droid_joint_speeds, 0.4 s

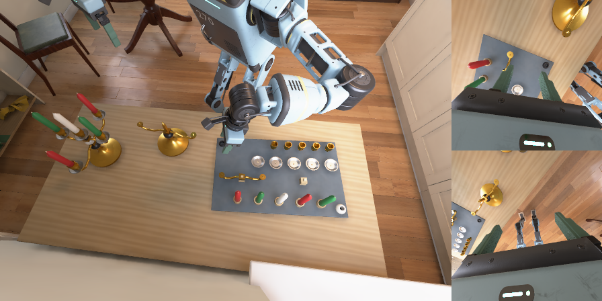R joints 126 21 -71 85 -79 114 -111, 489 -93 404, 0 0 -100, 0 -100 0, 110. L joints 86 79 -58 118 89 -83 -4, 443 380 213, 20 -16 -97, -66 -75 -2, 54. Torso joints 443. Base. Camera 659 614 837, -29 -31 -91, -69 72 -3

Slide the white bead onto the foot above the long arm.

[0.00, 0.00, 0.00, 0.00, 0.00, 0.00, 0.00, 0.00, -0.19, 0.60, 0.00, -0.19, 0.29, 0.27, -0.50, 0.51, 0.000, 0.000, 0.000, 0.000]
